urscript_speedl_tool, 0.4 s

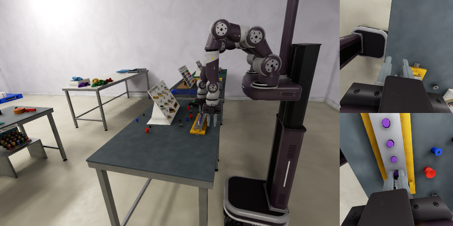R 210 503 1242, 0 100 0, -95 0 30, 12. L 214 448 926, 0 100 0, -95 0 30, 25. Base. Camera 569, -3 36 93, 100 7 0

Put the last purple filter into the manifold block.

speedl(in_tool([-0.003, -0.001, 0.022, -0.02, 0.02, 0.00]), a=5) # right
rq_move(255) # right
speedl(in_tool([-0.001, -0.001, -0.001, 0.00, 0.00, 0.00]), a=5) # left
rq_move(187) # left
set_base([0.000, 0.000, 0.000])
